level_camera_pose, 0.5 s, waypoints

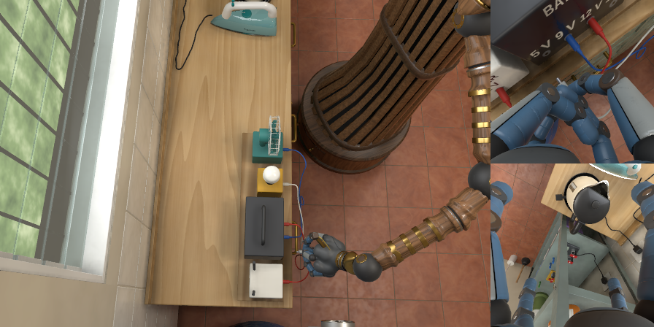R 114 1113 1330, -5 100 -2, -95 -4 31, 195, tips 0 -110 179, 109 0 179, 0 109 179, -109 0 179. L 217 1496 171, -52 81 28, -1 -33 95, 5, tips 0 2 163, -25 0 111, -2 -22 164, 17 0 143. Base. Camera 1560, 1 95 31, 100 -1 0
R528778582495600498405496531195t500500500i500500500m500500500r500500500 L554874293448581528499467595005t500500500i500500500m500500500r500500500 B500500500

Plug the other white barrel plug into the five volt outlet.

R529778583495600498405496531195 L545879294448581526499469595000t500488488i500500502m502517488r507500490
